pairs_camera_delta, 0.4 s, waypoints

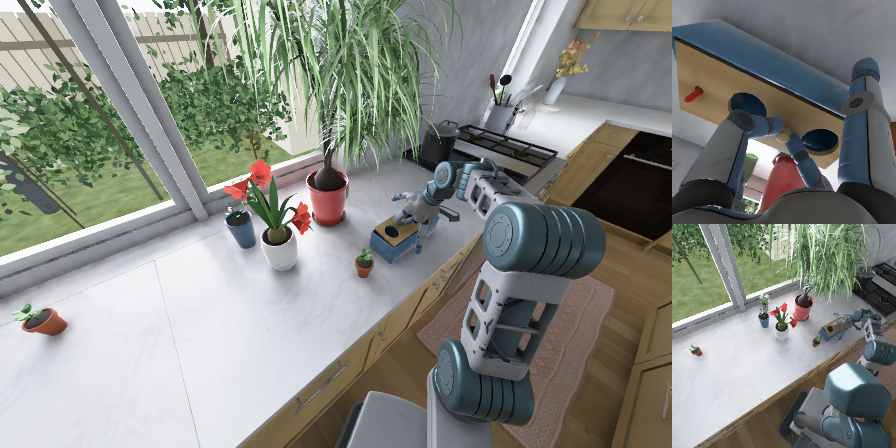R 240 -8 781, -20 42 88, -94 16 -29, 11, tips 0 -15 156, 109 0 150, 0 15 156, -97 0 156. Base. Head 30 43. Camera 1555, 0 -73 -69

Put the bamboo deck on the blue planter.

position x=+0 y=+5 z=+1 rotation rx=+0.5 ry=+0.7 rz=-0.7 grip=-11 thumb thumb_x=+0 thumb_y=+20 thumb_z=-12 index index_x=+0 index_y=+0 index_z=+0 middle middle_x=+0 middle_y=-31 middle_z=-22 ring ring_x=+0 ring_y=+0 ring_z=+0 | base forward=+0 left=+0 turn_left=+0.0
